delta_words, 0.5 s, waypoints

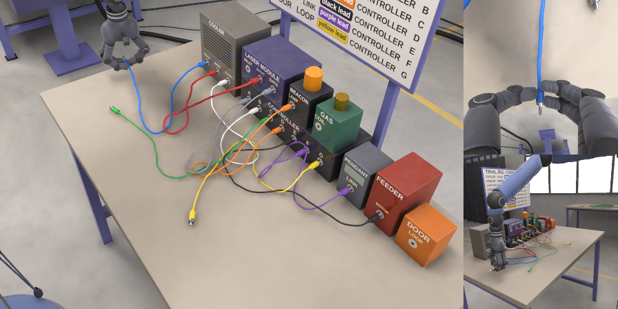R -336 823 1241, -3 100 9, -94 1 -34, 7, tips 0 -17 158, 15 8 161, -15 15 160. Base. Camera 874, 0 70 71, 100 0 0

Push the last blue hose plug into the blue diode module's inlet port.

R right 68 up 102 near 47 cw 22 close 7t500503499i500497498m500497499 B500500500
